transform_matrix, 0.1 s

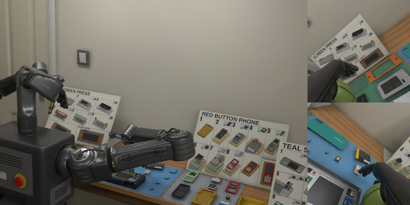R 442 -221 53, -1 0 -100, 100 -6 -1, 96, tips 16 -12 123, 23 106 124, 6 106 125, -10 40 66, -21 39 59. L 472 235 246, 0 0 -100, -100 0 0, 96, tips 15 12 123, 21 -106 124, 4 -106 125, -13 -107 122, -28 -104 102. Base. Camera -855 -837 726, 89 39 -25, 41 -91 6
right matrix: 0.063 0.998 -0.006 0.442 0.998 -0.063 0.005 -0.221 0.004 -0.006 -1.000 0.053; gripper: 0.096; thumb: 0.016 -0.012 0.123; index: 0.023 0.106 0.124; middle: 0.006 0.106 0.125; ring: -0.010 0.040 0.066; little: -0.021 0.039 0.059
left matrix: 0.001 -1.000 -0.003 0.472 -1.000 -0.001 0.000 0.235 0.000 0.003 -1.000 0.246; gripper: 0.096; thumb: 0.015 0.012 0.123; index: 0.021 -0.106 0.124; middle: 0.004 -0.106 0.125; ring: -0.013 -0.107 0.122; little: -0.028 -0.104 0.102
base: 0.000 0.000 0.000

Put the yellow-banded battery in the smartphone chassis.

right matrix: 0.059 0.998 -0.006 0.446 0.998 -0.059 0.005 -0.222 0.004 -0.006 -1.000 0.053; thumb: 0.015 -0.008 0.123; index: 0.023 0.103 0.124; middle: 0.006 0.104 0.125; ring: -0.010 0.040 0.065
left matrix: 0.001 -1.000 -0.003 0.472 -1.000 -0.001 0.001 0.235 -0.001 0.003 -1.000 0.246
